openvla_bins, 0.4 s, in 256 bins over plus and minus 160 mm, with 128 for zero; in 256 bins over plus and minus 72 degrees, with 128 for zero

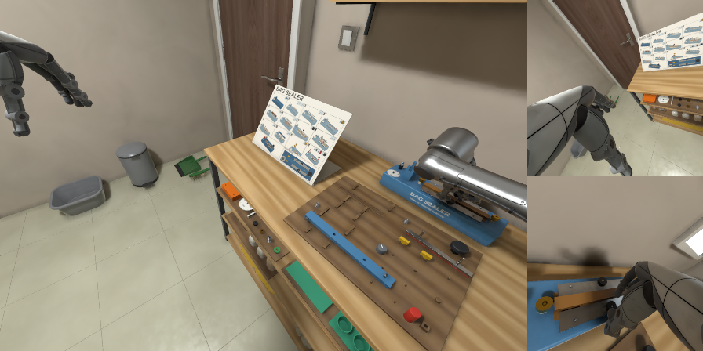R 606 78 659, 4 77 64, 98 8 -16, 12, tips 16 30 122, 18 71 123, 6 47 80, -11 43 71. L -373 -114 372, 0 76 64, -6 64 -76, 104, tips 9 10 133, 25 -112 135, 6 -113 135, -11 -113 131. Base. Camera 568, 0 -76 -65

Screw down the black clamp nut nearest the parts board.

128 119 120 128 128 128 30 128 128 128 128 128 128 128 128 128 128 128 128 128 128 128 128 128 128 255 128 128 128 128 128 128 128 128 128 128 128 128 128 128 128
